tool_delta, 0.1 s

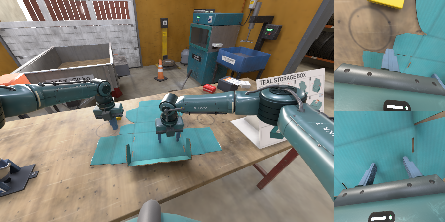R 9 472 396, -1 100 8, 99 0 13, 69. L -250 445 451, 3 100 -1, 99 -3 12, 0. Base. Head -6 38. Camera 487, 0 61 79, 100 0 0

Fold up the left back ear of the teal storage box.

R498500516499499500501 L508498506503500500501 B500500500 E500500
